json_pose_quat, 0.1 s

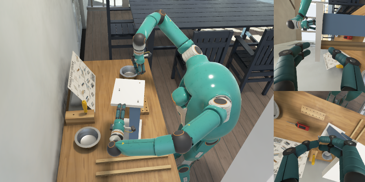R 386 -170 372, 0 0 -100, -35 94 0, 0, tips 0 -9 130, 12 8 131, -12 5 130. L 508 135 368, -22 -98 0, 0 0 -100, 49, tips 0 33 145, 12 -33 147, -12 -32 147. Base. Camera 566 958 1283, -11 -72 -68, -99 12 4
{"right": {"position": [0.386, -0.170, 0.372], "rotation": [0.002, 0.177, -0.984, -0.002], "gripper": 0.000, "thumb": [0.000, -0.009, 0.130], "index": [0.012, 0.008, 0.131], "middle": [-0.012, 0.005, 0.130]}, "left": {"position": [0.508, 0.135, 0.368], "rotation": [0.078, -0.078, -0.704, 0.702], "gripper": 0.049, "thumb": [0.000, 0.033, 0.145], "index": [0.012, -0.033, 0.147], "middle": [-0.012, -0.032, 0.147]}, "base": [0.000, 0.000, 0.000]}

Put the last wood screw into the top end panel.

{"right": {"position": [0.391, -0.139, 0.409], "rotation": [0.002, 0.160, -0.987, -0.002], "thumb": [0.000, -0.008, 0.128], "index": [0.012, 0.005, 0.129], "middle": [-0.012, 0.005, 0.129]}, "left": {"middle": [-0.012, -0.033, 0.147]}}
